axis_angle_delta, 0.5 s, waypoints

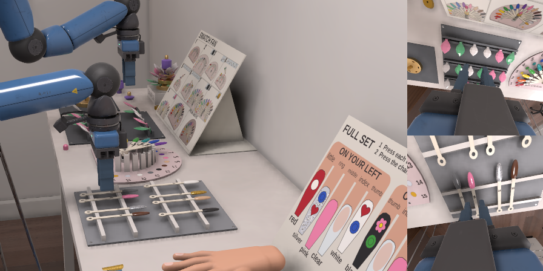R 320 -213 51, 0 0 -100, 0 -100 0, 20. L 472 375 134, 1 0 -100, 0 -100 0, 31. Base. Camera 148 -1572 594, 26 92 -31, 96 -27 1

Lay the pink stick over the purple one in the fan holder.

right position: -0.1 0.0 -2.3; rotation: -0.93 -0.36 -0.05 0.1
left position: 0.0 0.0 0.0
base: 0.0 0.0 0.0
